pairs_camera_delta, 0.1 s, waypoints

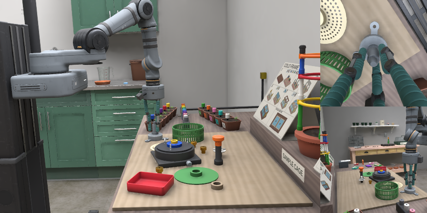R -24 98 1549, 4 98 17, -100 4 -1, 31. Base. Camera 439, -4 -98 -18

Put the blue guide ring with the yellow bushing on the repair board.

position x=+0 y=+0 z=-1 rotation rx=+0.3 ry=+0.0 rz=-0.2 grip=+4 | base forward=+0 left=+0 turn_left=+0.0
